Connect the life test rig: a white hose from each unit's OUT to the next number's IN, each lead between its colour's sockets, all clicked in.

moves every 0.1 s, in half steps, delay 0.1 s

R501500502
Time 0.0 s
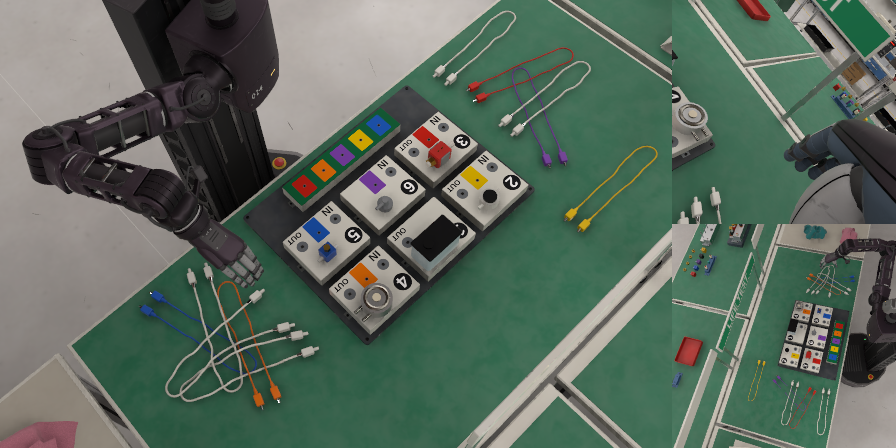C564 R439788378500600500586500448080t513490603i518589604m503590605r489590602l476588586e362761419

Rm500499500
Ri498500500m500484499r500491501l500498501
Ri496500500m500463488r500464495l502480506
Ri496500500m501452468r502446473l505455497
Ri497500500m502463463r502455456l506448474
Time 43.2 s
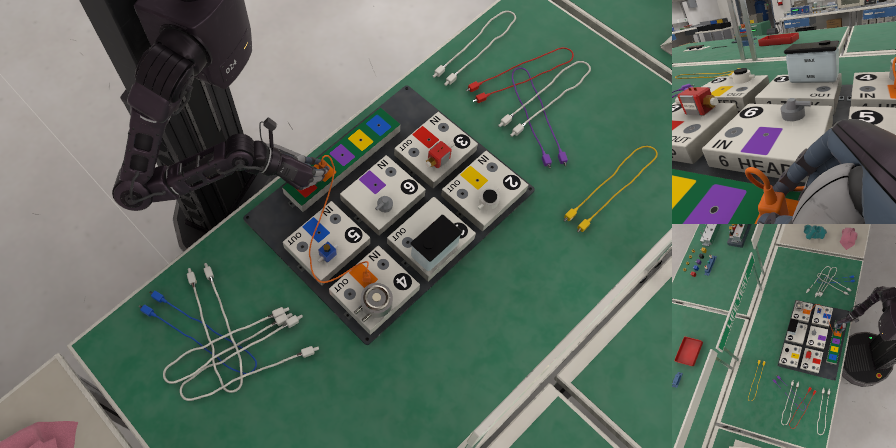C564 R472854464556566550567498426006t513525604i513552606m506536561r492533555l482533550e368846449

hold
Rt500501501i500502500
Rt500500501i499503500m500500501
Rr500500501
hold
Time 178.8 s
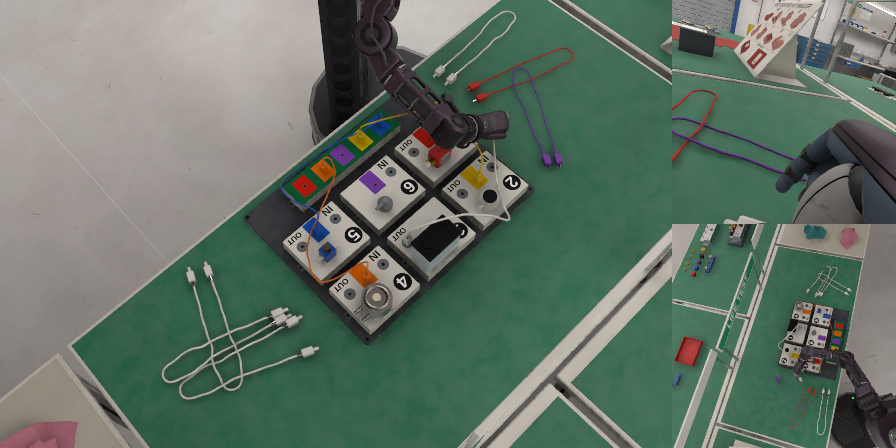C564 R574858492518586547597476507015t513520604i513559605m506536562r492534555l482533550e505807517

R503516508
R502534513501498502500
R502536511
R502528506500500500500
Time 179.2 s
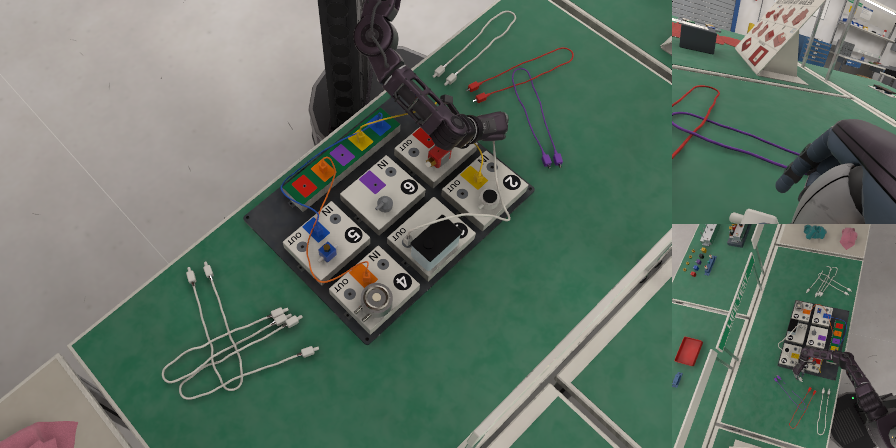C564 R574861494517586547597476508015t513520604i513559605m506536562r492534555l482533550e506809518

R499518503
R499508503
R501502502
hold
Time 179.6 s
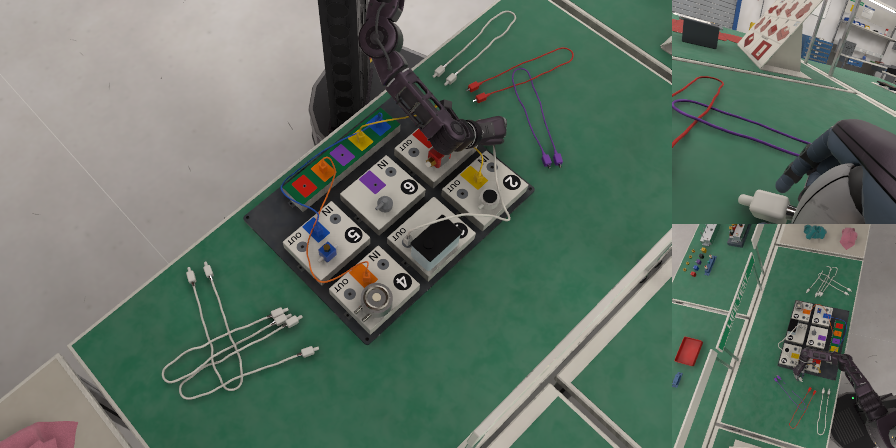C564 R574866494518586547597476508015t513520604i513559605m506536562r492534555l482533550e509811519

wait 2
Rt500505500i500495500
hold
Ri500495500
Rt500504500i501494500
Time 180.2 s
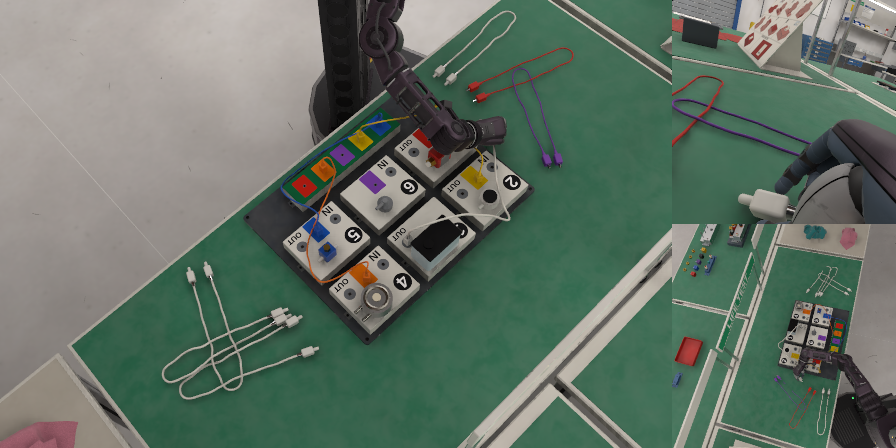C564 R574866494518586547597476508010t513524604i513555605m506536562r492534555l482533550e509811519

Rt500503500i501495500
Rt500504500i501494500
Rt500502499i500497499
Rt500506498i501492497m500500499r500500499l500500499
